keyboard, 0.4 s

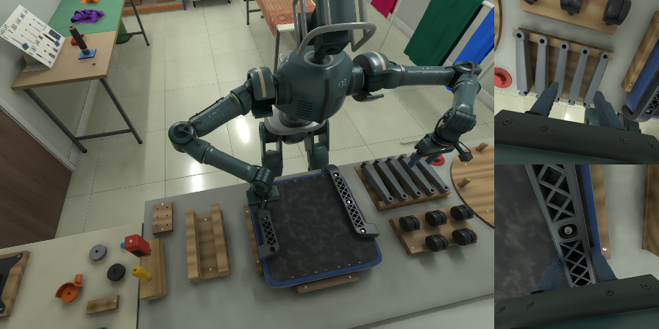R 32 873 408, 0 100 0, -98 0 -19, 46. L 618 746 523, 0 100 0, -98 0 -19, 60. Base. Camera 968, -2 82 58, 100 3 0

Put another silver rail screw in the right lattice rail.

R> f1 z13
